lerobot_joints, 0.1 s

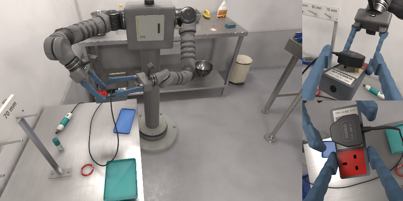R joints 90 41 -74 68 -106 111 -97, 640 -229 285, 0 49 -87, 100 0 0, 59. L joints 39 2 -34 88 -108 37 -54, 635 -173 319, 41 -90 15, -91 -40 4, 85. Camera 1264 -26 783, -75 1 -66, 3 100 -2
{"right_j1.pos": 90.0, "right_j2.pos": 41.4, "right_j3.pos": -74.5, "right_j4.pos": 67.6, "right_j5.pos": -105.9, "right_j6.pos": 110.6, "right_j7.pos": -96.8, "right_grip.pos": 47, "left_j1.pos": 39.1, "left_j2.pos": 2.1, "left_j3.pos": -34.4, "left_j4.pos": 88.1, "left_j5.pos": -108.1, "left_j6.pos": 36.6, "left_j7.pos": -53.9, "left_grip.pos": 68}

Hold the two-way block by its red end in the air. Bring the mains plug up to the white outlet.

{"right_j1.pos": 89.9, "right_j2.pos": 41.5, "right_j3.pos": -74.4, "right_j4.pos": 67.6, "right_j5.pos": -105.8, "right_j6.pos": 110.5, "right_j7.pos": -96.8, "right_grip.pos": 39, "left_j1.pos": 38.4, "left_j2.pos": 3.6, "left_j3.pos": -34.0, "left_j4.pos": 90.0, "left_j5.pos": -108.0, "left_j6.pos": 37.1, "left_j7.pos": -53.4, "left_grip.pos": 95}
